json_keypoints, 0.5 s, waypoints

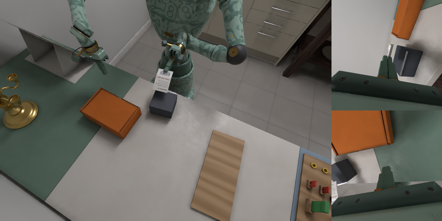R 582 -145 145, 7 24 -97, -1 -97 -24, 0. L 438 131 159, 99 -1 -15, -15 0 -99, 0. Base. Camera 951 390 803, -42 -21 -88, -47 89 1
{"right": {"points": [573.6, -174.5, 260.8, 582.4, -135.6, 147.2, 582.2, -155.0, 142.3]}, "left": {"points": [319.6, 132.4, 176.4, 436.7, 131.3, 148.6, 439.7, 131.3, 168.4]}, "base": [0.0, 0.0, 0.000]}

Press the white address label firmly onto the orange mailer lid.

{"right": {"points": [573.8, -174.4, 260.7, 582.6, -135.5, 147.1, 582.4, -154.8, 142.2]}, "left": {"points": [319.9, 132.6, 176.5, 437.0, 131.4, 148.5, 440.0, 131.4, 168.3]}, "base": [55.7, 0.0, 0.001]}
